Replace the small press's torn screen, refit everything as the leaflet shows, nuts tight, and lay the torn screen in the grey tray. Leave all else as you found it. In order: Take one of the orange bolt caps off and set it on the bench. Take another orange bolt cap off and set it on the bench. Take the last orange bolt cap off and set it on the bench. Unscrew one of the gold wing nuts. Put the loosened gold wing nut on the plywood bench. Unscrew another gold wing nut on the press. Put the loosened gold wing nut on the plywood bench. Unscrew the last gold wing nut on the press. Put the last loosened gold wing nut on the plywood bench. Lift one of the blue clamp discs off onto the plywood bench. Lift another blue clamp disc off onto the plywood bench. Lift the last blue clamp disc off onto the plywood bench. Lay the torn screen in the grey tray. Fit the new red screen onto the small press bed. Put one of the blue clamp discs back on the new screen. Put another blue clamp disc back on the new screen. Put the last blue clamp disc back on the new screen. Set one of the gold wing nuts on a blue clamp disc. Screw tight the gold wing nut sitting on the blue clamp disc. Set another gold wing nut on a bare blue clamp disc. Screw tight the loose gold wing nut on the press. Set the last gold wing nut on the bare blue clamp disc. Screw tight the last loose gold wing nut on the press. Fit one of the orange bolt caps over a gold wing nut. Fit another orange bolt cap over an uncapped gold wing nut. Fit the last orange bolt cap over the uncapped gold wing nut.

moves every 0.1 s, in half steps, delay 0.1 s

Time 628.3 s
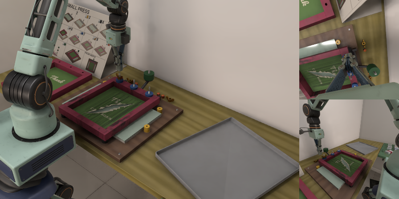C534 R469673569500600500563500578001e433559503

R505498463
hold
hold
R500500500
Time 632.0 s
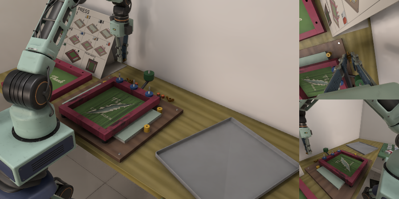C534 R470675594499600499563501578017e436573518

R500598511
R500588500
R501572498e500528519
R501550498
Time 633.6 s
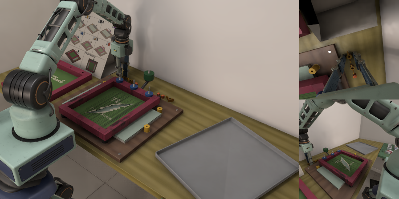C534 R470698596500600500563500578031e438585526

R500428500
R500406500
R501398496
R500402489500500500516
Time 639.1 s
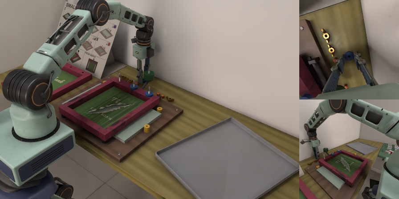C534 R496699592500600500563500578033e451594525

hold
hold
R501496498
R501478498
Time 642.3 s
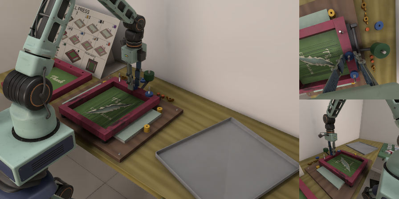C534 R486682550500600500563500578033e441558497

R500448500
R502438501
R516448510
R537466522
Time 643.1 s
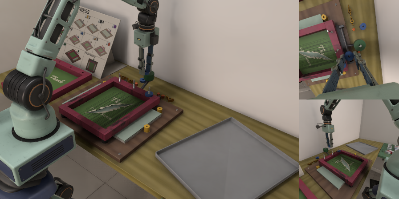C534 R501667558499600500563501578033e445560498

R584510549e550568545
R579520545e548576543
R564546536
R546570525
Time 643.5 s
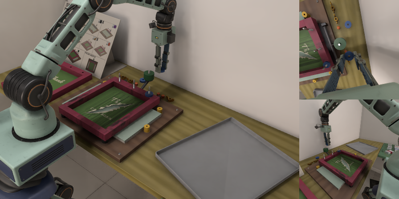C534 R518671568499600499563501578033e457576508

R524588515
R507594505
R500584500
R500570500
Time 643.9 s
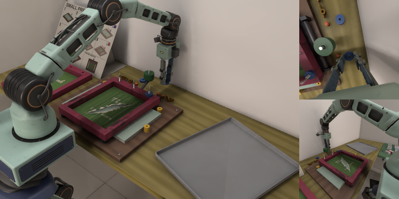C534 R522690571500600500563500578033e463588513

R500546500
R500526500
R499508502
hold
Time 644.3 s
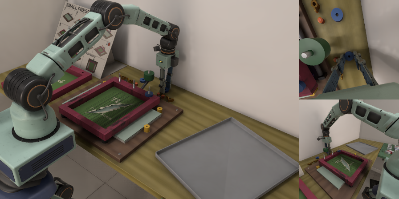C534 R522699571500600500563500578033e465593514

R498500499
hold
R500500500500500500514
hold
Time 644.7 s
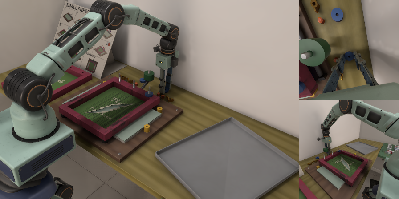C534 R522699571500600500563500578033e465593514

hold
hold
R500496500
R500478500
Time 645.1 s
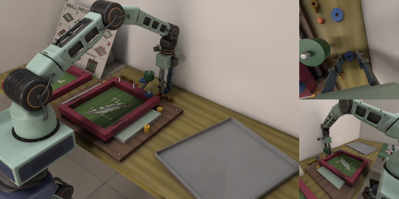C534 R522699571500600500563500578048e465593515

R500454500
R500424500
R499402497
R496392492
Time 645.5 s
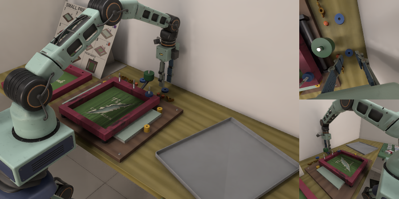C534 R522687571500600500563500578048e464589513

R491400484
R476428460
R461462431e456420457
R451486412
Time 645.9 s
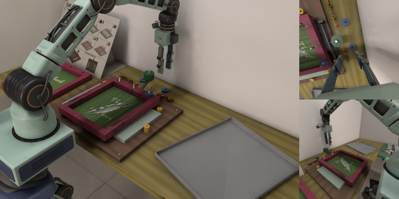C534 R519669564500600501563499578048e459576507

R445496406500502500500
R445504404
R448512409
R462534435
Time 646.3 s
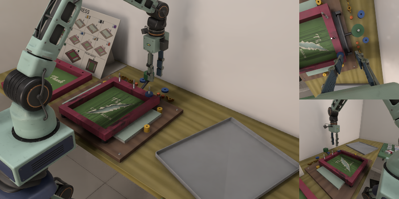C534 R507668544501600501563498577048e448559494

R477556462
R491562484
R498554493
R501534498
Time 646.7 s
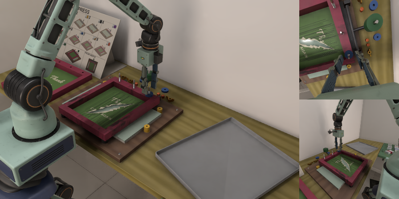C534 R503679536501600501563499577048e447557491

R500516500499500502476
hold
R499502502500498500500
hold
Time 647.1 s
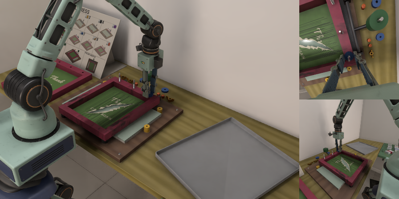C534 R503682536500600500563500577034e449559492

R500500500
hold
hold
hold
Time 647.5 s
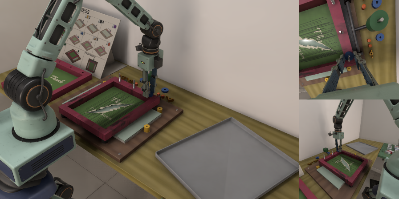C534 R503682536500600500563500578033e449559492

R500486500
R500468500
R500448500
R504440501
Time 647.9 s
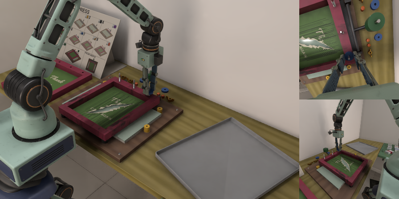C534 R503678536500600500563500578033e448557491

R521448506
R545464510
R575482516
R594494521e552548533
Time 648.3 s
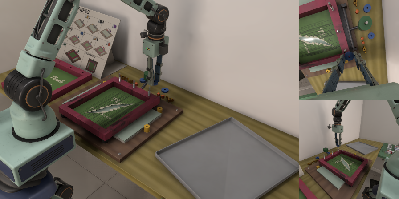C534 R510668538500600500563500578033e447556489

R602504524e559558536
R598514524
R582540519
R563568514
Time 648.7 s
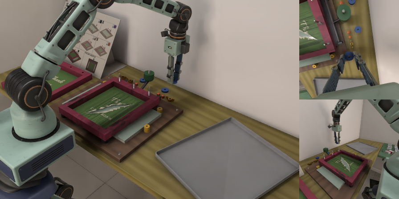C534 R531670543499600500563501578033e461569496

R535590508
R513600505
R501594503
R497576501
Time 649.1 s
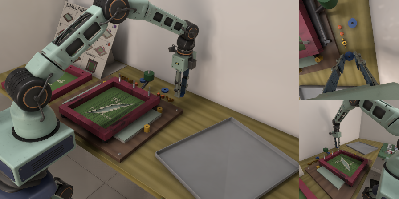C534 R537689545499600500563500578033e470582501

R498550499
R500526500
R500510500
hold
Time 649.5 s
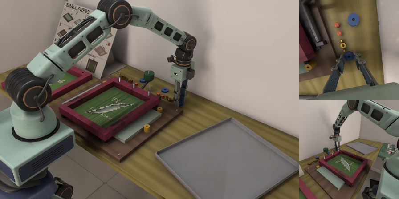C534 R537699545500600500563500578033e473587502

hold
R500500500500500500514
hold
hold
hold
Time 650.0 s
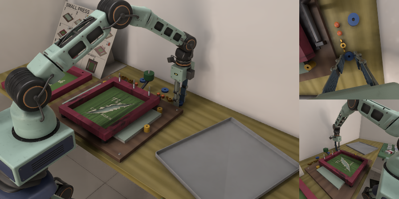C534 R537699545500600500563500578041e473587502

hold
hold
R500490500
R500468500
R500440500
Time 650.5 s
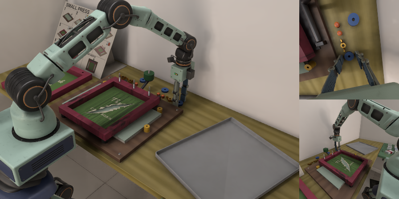C534 R537698545500600500563500578048e472586502

R498414499
R496398499
R494396500
R475414504498500499503
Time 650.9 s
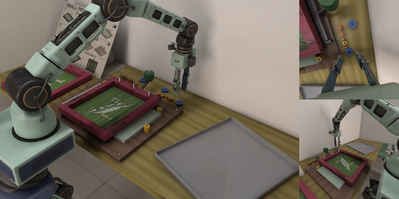C534 R537678544500600501563499578048e467576498

R444444508e450452497
R416472510e439448497
R400488511499502502500e437448492
R394498511e438452490
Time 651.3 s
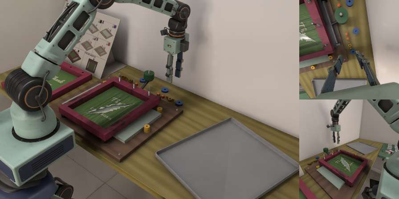C534 R523667546501600500563499578051e455565496

R392500512
R392502512
R392502512
R407514511
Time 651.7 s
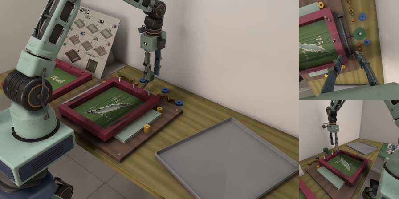C534 R499668548501600500563499577051e442556493

R431534509
R457554506
R480570501
R496572501
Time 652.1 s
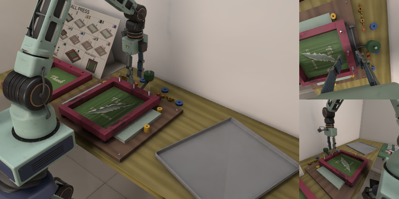C534 R487674550500600500563500577051e439555494

R500562500
R500542500
R500522500
R500508500500500500470
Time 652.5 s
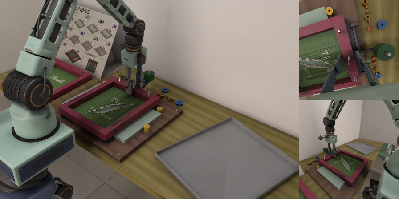C534 R486687550500600500563500577051e443560499

hold
R500500500501498498500
hold
hold
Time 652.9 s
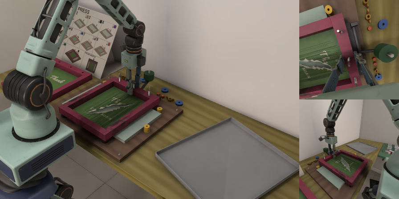C534 R486688550500600500563500578036e443560500

hold
hold
hold
R502494501499500502500
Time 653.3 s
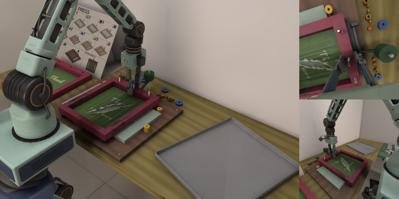C534 R486688550501600500563500578035e443560500

R502488501
R500466500
R498442499
R500424500
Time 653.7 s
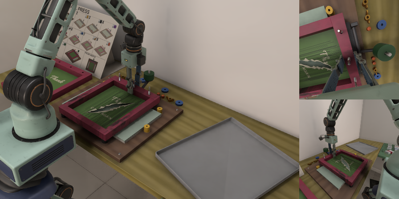C534 R486684550501600501563499578035e441557496

R500422500
R500432500497500503500
R498448499e486490493
R498470499
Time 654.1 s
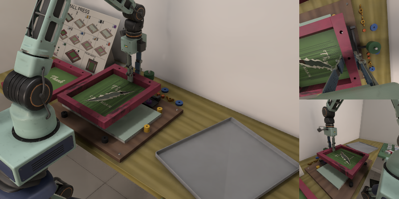C534 R486670550500600501563499578035e438554492

hold
hold
hold
R499498497494500504500
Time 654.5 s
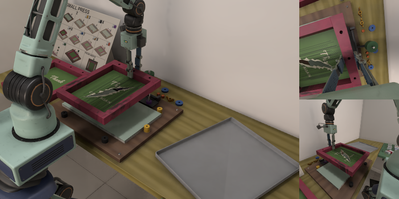C534 R486667550501600501563499578035e436553491

B500497500
R500498500 B500492500
R501498498497500503500 B499485500
B499479500
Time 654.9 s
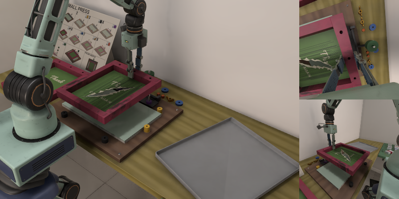C534 R488667549500600500563500578035e439553490

B499474500
B500470500
B499467500
B499466500
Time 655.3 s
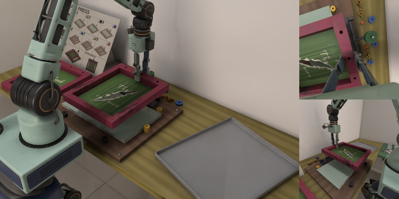C534 R497667541500600500563500578035e449553482

B499466500
B499466500
B499467500
B499470500
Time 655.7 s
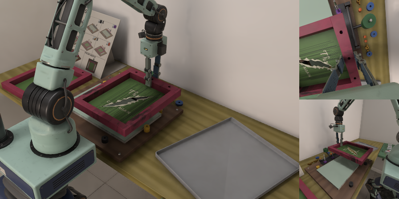C534 R507667532500600500563500578035e458553474

B500473500
B500478500
B500484501
B499490501
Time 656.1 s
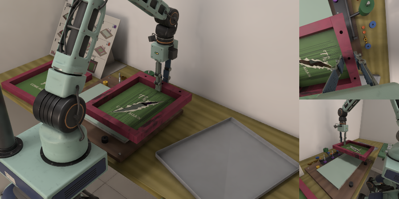C534 R516667525500600500563500578035e467553467

R497496501495500502500
hold
hold
hold
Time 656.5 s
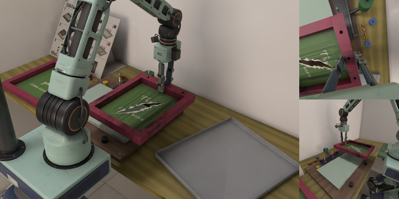C534 R518667523500600499563501578035e469553466

hold
R514498490497502503500
R533498480497504503500
R560496464497506503500
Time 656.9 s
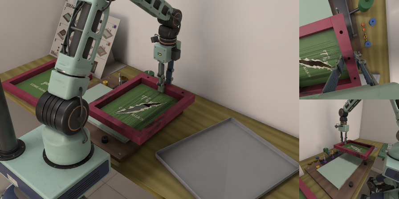C534 R519667523500600499563501577035e469553466

R579496452497508503500
R590498443497510501500
R593498442497510501500
R593496442497510501500
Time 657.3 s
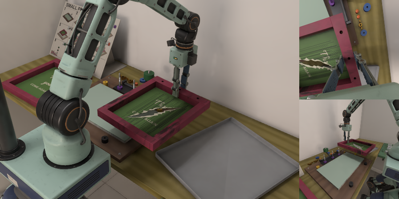C534 R535667514499600499567501574035e476555464

R593498442497510501500
R593498442497510501500
R594498440496510501500
R593498442496510501500
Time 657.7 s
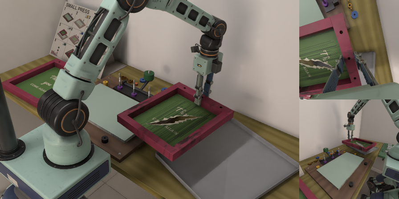C534 R558667500499600499573501568035e490562462

R593498442497510501500e551538493
R593496442497510501500e552542491
R593498442497510501500e556548486
R593500442497510501500e559556483
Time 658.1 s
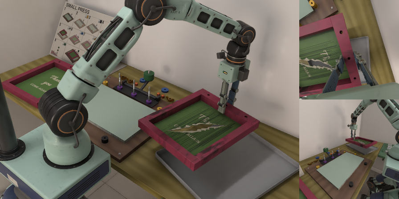C534 R576667489499600499577502563035e499568460

R590502445497510501500e560562481
R577516451497510501500e555564483
R560536462497508501500e545562486
R538560477e532554492
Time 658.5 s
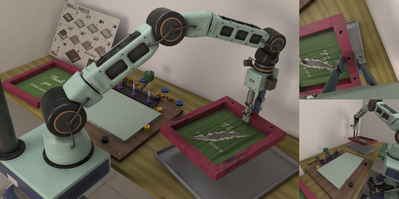C534 R596669477499600498582502557035e513581456

R520576490e523548500
R506568496e513538505
R499546497e507528505
R498518499e503518503
